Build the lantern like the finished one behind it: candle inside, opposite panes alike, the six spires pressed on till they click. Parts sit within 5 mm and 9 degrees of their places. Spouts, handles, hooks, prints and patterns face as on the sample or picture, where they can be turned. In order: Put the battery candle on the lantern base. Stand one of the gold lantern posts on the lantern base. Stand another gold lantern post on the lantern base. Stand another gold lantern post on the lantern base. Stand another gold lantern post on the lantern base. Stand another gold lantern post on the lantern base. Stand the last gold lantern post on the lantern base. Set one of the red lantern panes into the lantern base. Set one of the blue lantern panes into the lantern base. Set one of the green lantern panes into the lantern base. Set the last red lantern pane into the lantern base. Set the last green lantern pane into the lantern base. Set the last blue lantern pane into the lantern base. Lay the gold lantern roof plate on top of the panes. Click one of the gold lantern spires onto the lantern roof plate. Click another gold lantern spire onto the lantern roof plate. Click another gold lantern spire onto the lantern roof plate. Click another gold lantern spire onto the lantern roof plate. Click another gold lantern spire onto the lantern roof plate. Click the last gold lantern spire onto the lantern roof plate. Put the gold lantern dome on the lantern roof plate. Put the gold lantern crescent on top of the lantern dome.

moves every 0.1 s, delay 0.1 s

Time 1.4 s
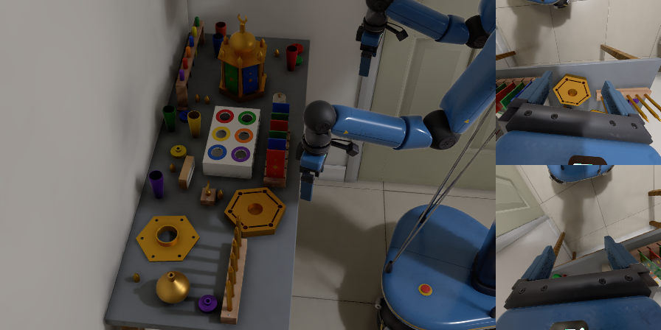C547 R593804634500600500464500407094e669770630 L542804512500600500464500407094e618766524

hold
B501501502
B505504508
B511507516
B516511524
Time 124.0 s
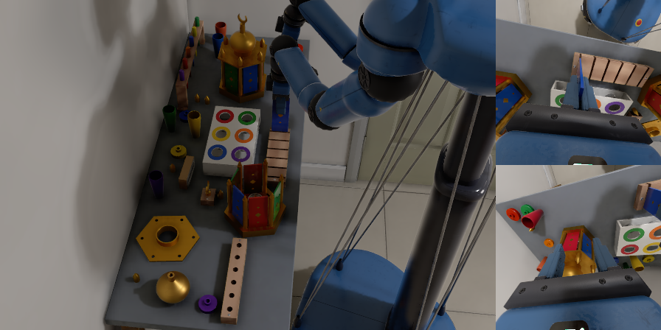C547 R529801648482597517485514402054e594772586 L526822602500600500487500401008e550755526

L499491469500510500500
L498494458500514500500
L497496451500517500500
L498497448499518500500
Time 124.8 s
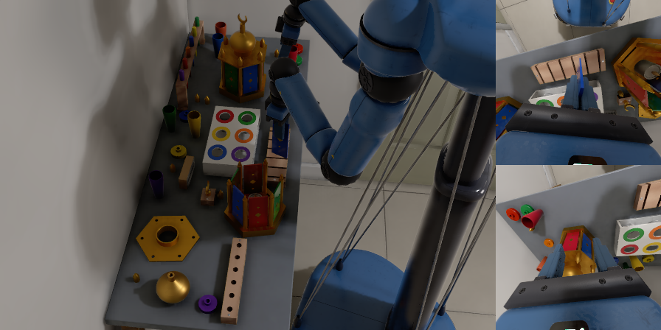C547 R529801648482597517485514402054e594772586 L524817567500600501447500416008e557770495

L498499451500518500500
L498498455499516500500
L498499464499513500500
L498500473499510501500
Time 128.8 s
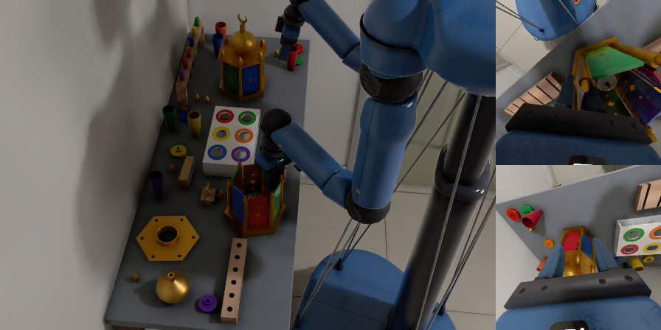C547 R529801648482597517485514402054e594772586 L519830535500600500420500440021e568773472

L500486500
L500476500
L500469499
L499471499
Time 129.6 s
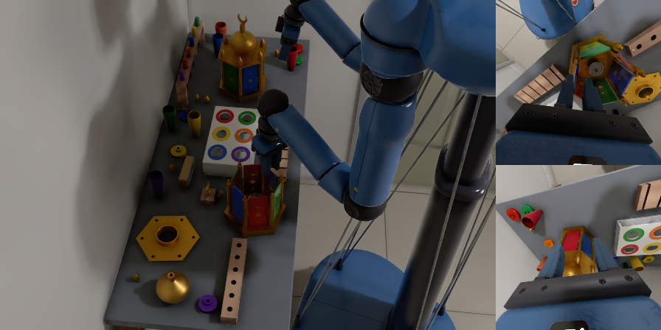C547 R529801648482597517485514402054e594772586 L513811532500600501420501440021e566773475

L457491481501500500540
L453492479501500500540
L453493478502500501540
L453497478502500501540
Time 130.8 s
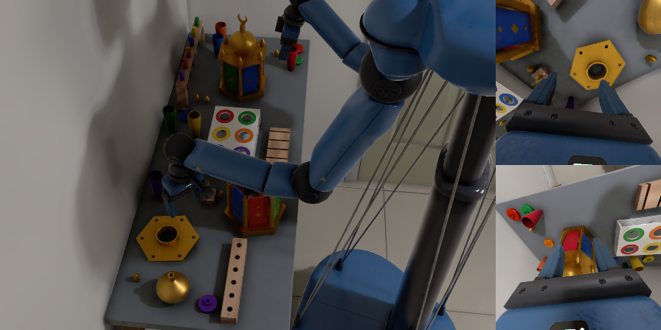C547 R529801648482597517485514402054e594772586 L458824509497600508420502440078e538768483

L471535491500500503500
L479531494
L488526496
L495519498
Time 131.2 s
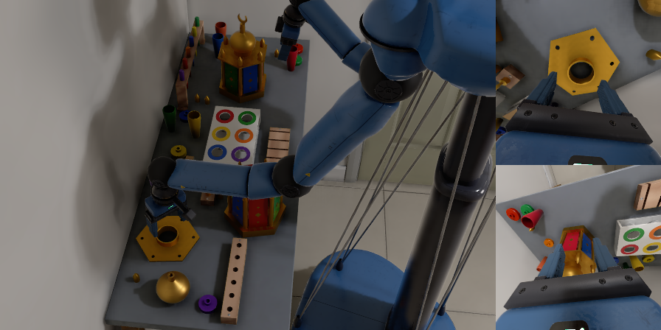C547 R529801648482597517485514402054e594772586 L447839505495600508420501440078e527763483

L499511500
L501505501
hold
hold
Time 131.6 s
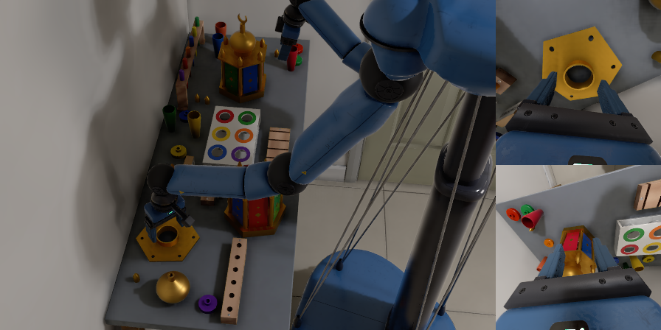C547 R529801648482597517485514402054e594772586 L446843505494599508420500440078e524762484

hold
hold
L500503500
L500507499
L500511499
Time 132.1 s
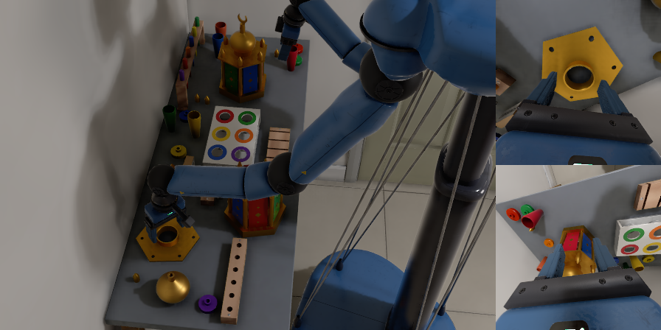C547 R529801648482597517485514402054e594772586 L446845505494599508420500440078e524762484

L500512500
L501510500
L500507500
hold
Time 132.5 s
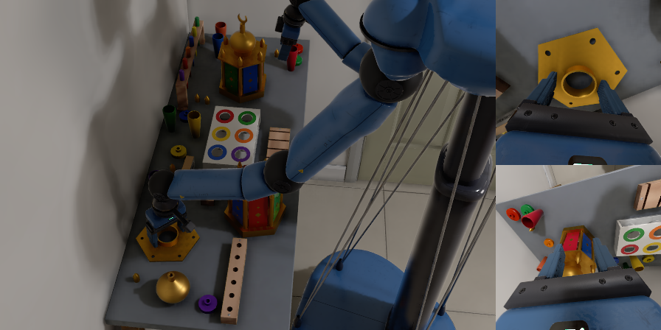C547 R529801648482597517485514402054e594772586 L446849505494600508420500440078e522761484

hold
hold
L501500500500499500460
L501500500501499500460
L500500500500500500460
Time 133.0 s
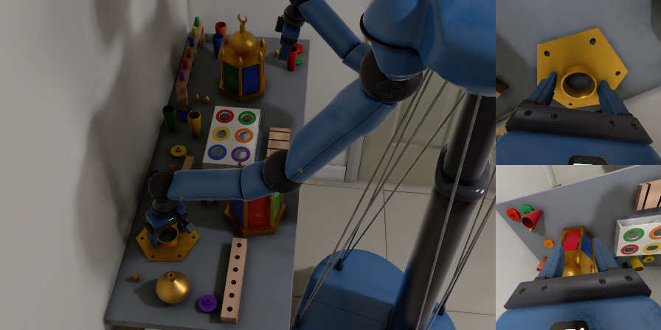C547 R529801648482597517485514402054e594772586 L446850505494599508420500440078e522761484

hold
L500499500500500500460
L500499500500500500490
L500499500500500500490
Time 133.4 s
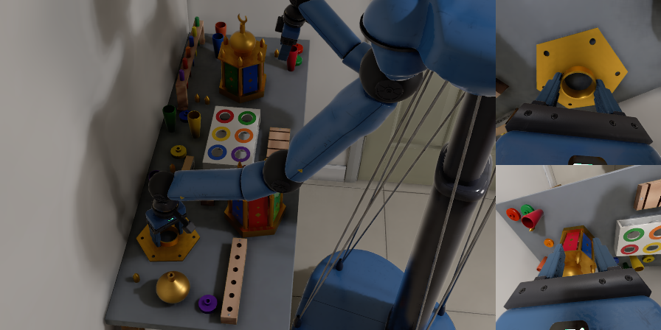C547 R529801648482597517485514402054e594772586 L446850505494599508420500440061e522761484

L500499500500500500490
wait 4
L500493500
L501486500
L505475501
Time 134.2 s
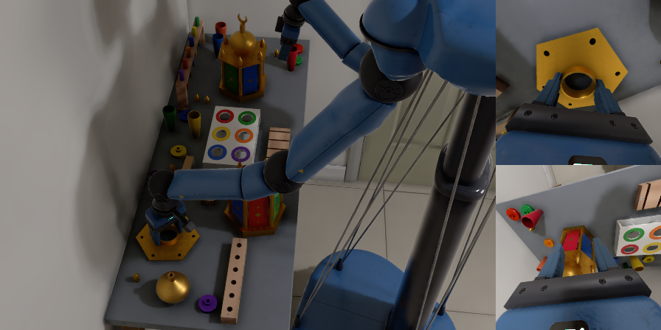C547 R529801648482597517485514402054e594772586 L446848505494599508420500440061e522761484

L510465502
L517459504501499500500
L524457506501498499500
L527457508
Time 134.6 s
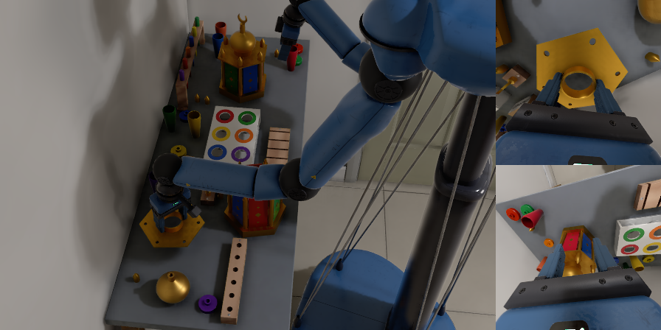C547 R529801648482597517485514402054e594772586 L452833506494599509421500439061e531765483

L528458508500499498500
L530459508501498498500
L531461510
L535467511500498499500
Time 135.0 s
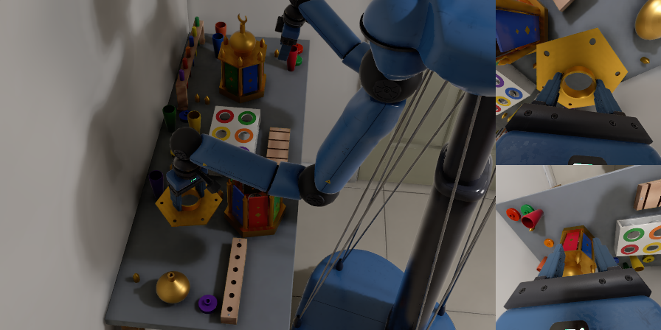C547 R529801648482597517485514402054e594772586 L466812510495599509422502437061e544770481

L539474513
L542483516500498500500
L545489518
L547494519499498500500
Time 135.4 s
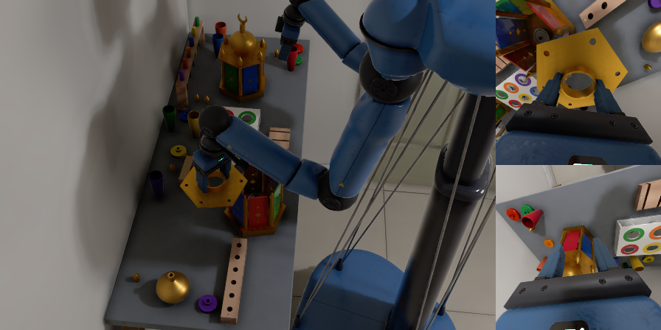C547 R529801648482597517485514402054e594772586 L484804517495599509424502435061e555772480

L545496518
L540498516500499501500
L535501514
L525507510500499500500
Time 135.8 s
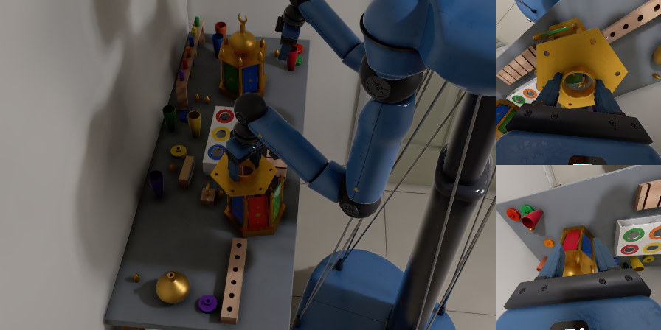C547 R529801648482597517485514402054e594772586 L502803524493599508426500433061e566773475

L515512506
L507512503
L502509501
hold
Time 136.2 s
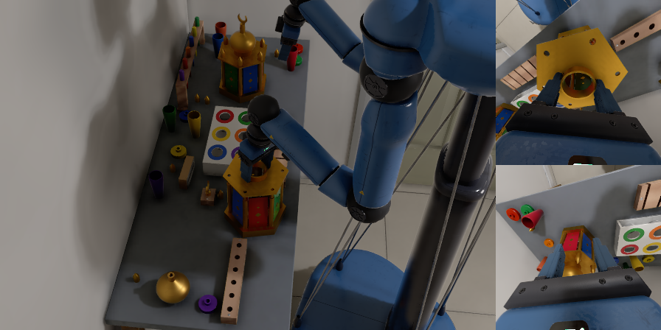C547 R529801648482597517485514402054e594772586 L506808526493599507426500432061e569773472

hold
L500499500
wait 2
L500500500
L499501501
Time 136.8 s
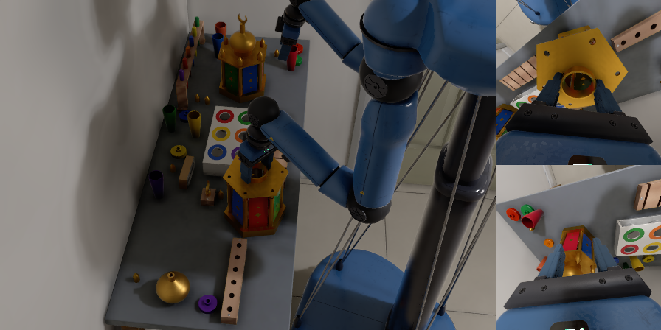C547 R529801648482597517485514402054e594772586 L506808526493599507426500432061e569773472

L500502500
L500503500
L500505500
L500505500
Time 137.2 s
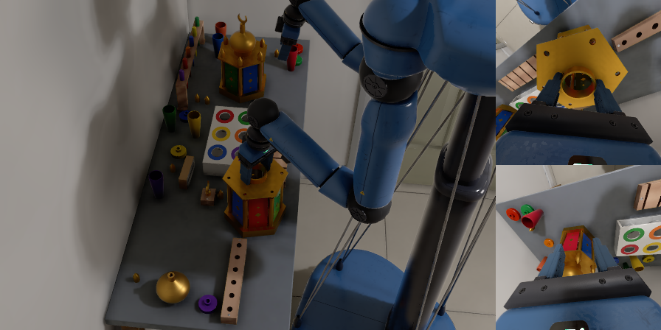C547 R529801648482597517485514402054e594772586 L506810526493599507426500432061e569773472

L501505500
L501504500
L500504499
L500505499
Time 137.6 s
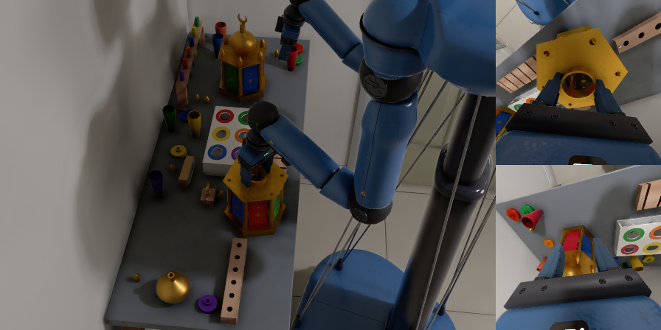C547 R529801648482597517485514402054e594772586 L506812526493599507426500432061e570773472

L500504500
hold
L501500500
hold
hold
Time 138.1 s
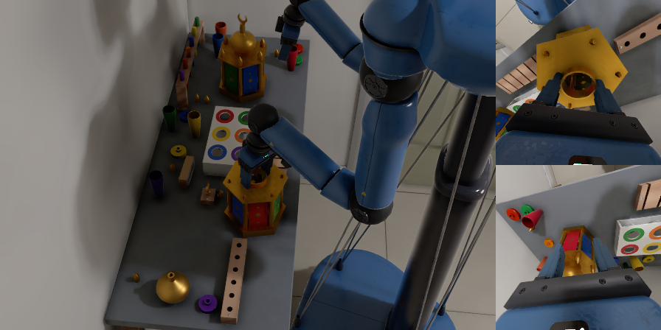C547 R529801648482597517485514402054e594772586 L506814526493599507426500432061e570773472

L500500500500500500511
hold
hold
hold
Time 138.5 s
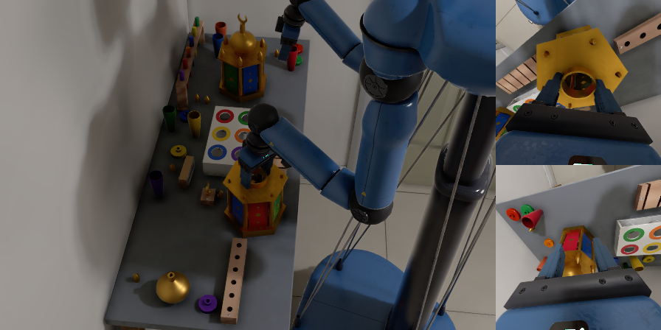C547 R529801648482597517485514402054e594772586 L506814526493599507426500432069e570773472

hold
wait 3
L500494500
L500488500500500500460
L499485499500500500460
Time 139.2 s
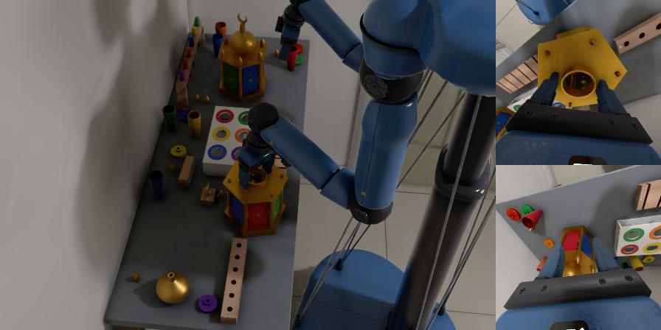C547 R529801648482597517485514402054e594772586 L506812526493599507426500432072e570773472

L498484498500499500460
L492487495500498500500
L485491490500497501500
L475496482501496501473
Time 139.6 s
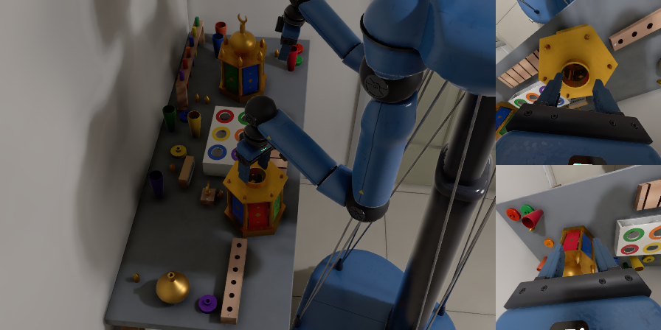C547 R529801648482597517485514402054e594772586 L503806524493599508428500431051e568773473

L465501476501495501500
L459506472501493502500
L458510470501493503500
L458513470501493503500
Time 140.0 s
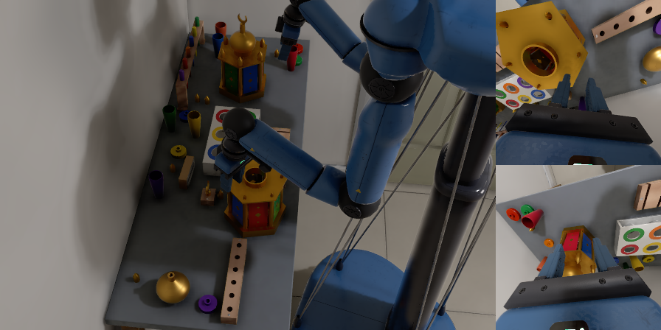C547 R529801648482597517485514402054e594772586 L488807513490599509434500425031e564773476

L458515471501493503500
L458516471500492503500
L459517471500492503500
L459518471501493503500
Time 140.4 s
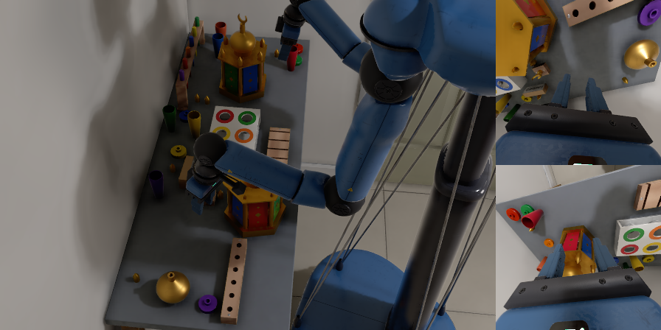C547 R529801648482597517485514402054e594772586 L469814500486599509443499418031e555772477

L458518471501493503500
L458518472501493502500
L459519472501493502500
L459519472501493503500
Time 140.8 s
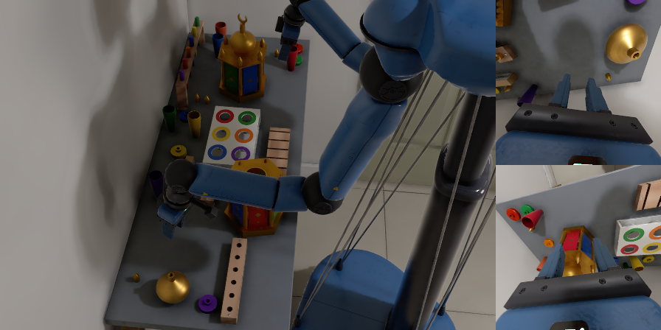C547 R529801648482597517485514402054e594772586 L449823486482598509453499412031e539769476

L460520472501493503500
L462520474502493503500
L466520477502494503500
L476521484501496502500
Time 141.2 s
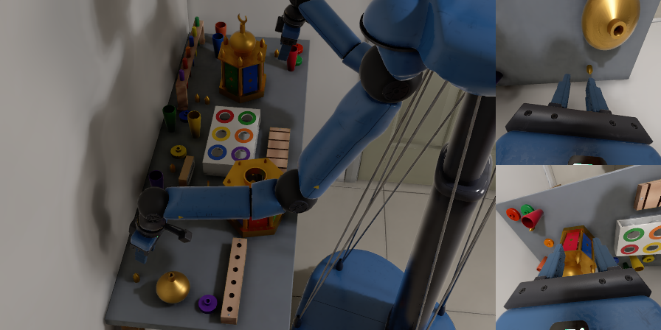C547 R529801648482597517485514402054e594772586 L432832475477597510462501407031e525763472

L486522490500498501500
L493517496
L498510499500499501500
L501505501
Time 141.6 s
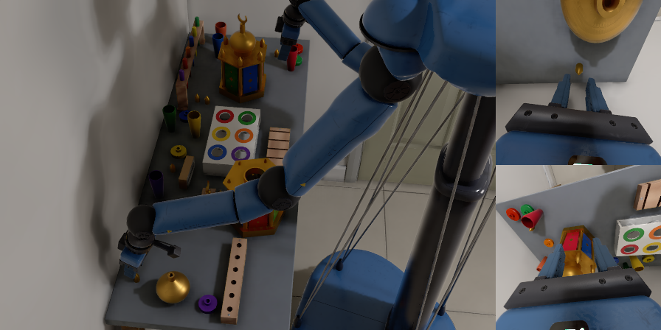C547 R529801648482597517485514402054e594772586 L428839472476597510464500407031e519759471

hold
L500500500
hold
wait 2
L500504500
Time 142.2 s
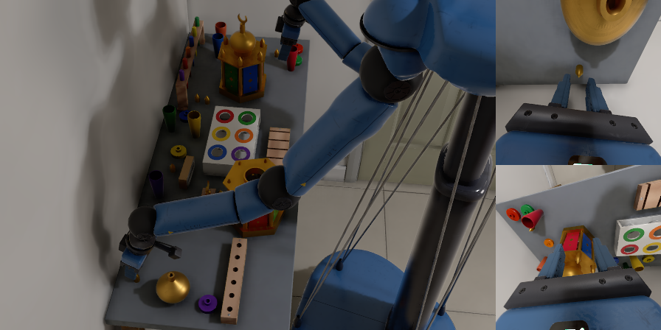C547 R529801648482597517485514402054e594772586 L428840472476597510465500406031e519759471

L500510500
L500516500
L500520500
L500517500
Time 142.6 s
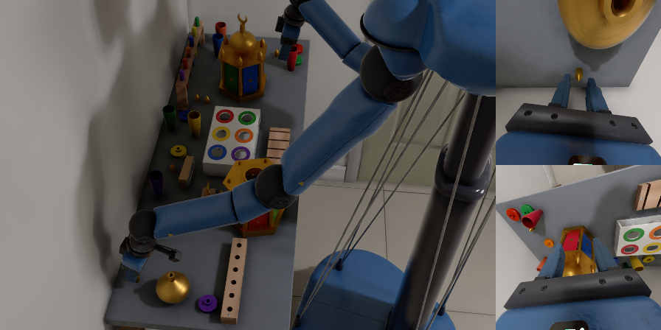C547 R529801648482597517485514402054e594772586 L428846472476597510465500406031e515757471

L500510500
hold
hold
L501499500499500500469
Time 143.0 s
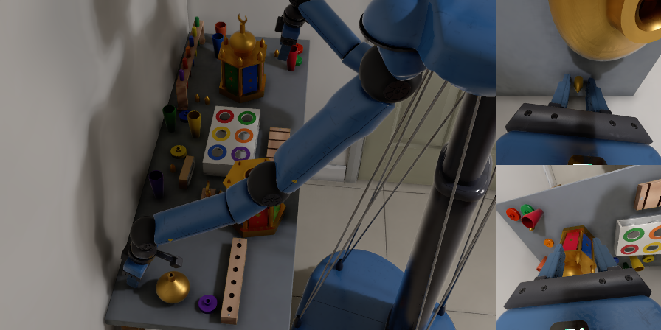C547 R529801648482597517485514402054e593772586 L428850472476597510465500406031e513756471

hold
L500500500
hold
hold
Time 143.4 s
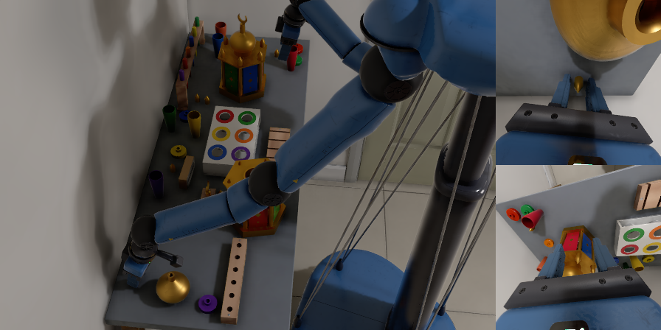C547 R529801648482597517485514402054e594772586 L428850472476597509465500406028e513756471

hold
hold
hold
L500493500
L501486501
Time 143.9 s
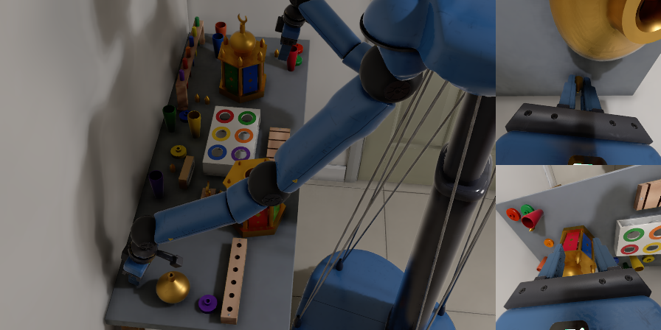C547 R529801648482597517485514402054e594772586 L428850472476597509465500406015e513756471

L508477504
L517470509
L529469515
L539472521
